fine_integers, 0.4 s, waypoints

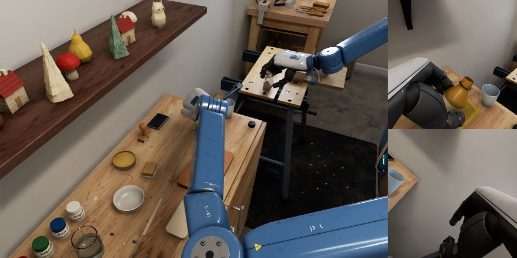R 585 -482 110, 44 -19 -88, 89 -3 45, 27, tips 22 32 177, 22 101 178, 9 62 105, -14 57 94, -31 55 85. L 715 -110 139, -13 -57 -81, -92 37 -12, 42, tips 23 -36 176, 29 -99 178, 6 -100 178, -17 -97 172, -39 -95 155. Camera 389 727 835, 32 -68 -66, -90 -43 0
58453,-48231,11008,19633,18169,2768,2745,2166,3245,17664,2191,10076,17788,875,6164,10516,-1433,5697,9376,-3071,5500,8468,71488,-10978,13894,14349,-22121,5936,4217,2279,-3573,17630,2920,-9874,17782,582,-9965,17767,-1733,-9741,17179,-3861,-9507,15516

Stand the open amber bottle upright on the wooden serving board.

58466,-48273,10981,19640,18166,2751,2731,2169,3227,17665,2165,9960,17776,851,6162,10481,-1441,5695,9363,-3009,5539,8438,67475,1053,13938,11221,-18351,8439,2733,2762,-8891,15435,2880,-6916,16846,666,-8321,17158,-1684,-9311,17083,-3858,-9550,15517
